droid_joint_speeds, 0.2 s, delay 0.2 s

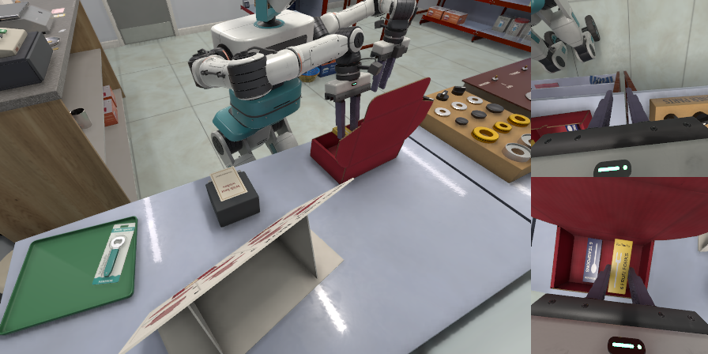R joints 107 10 -90 100 -88 93 98, 435 14 113, 27 -4 -96, -16 -99 0, 39. L joints 141 76 -122 126 110 -98 39, 327 328 118, 0 0 -100, 16 99 0, 32. Torso joints 217. Base. Camera 792 -577 603, -55 41 -73, 62 78 -3

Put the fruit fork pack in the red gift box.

[-0.26, -0.01, -0.24, 0.14, -0.31, -0.23, 0.16, 0.72, 0.01, 0.01, 0.00, 0.01, 0.00, 0.00, 0.00, 0.75, 0.000, 0.000, 0.000, 0.00]
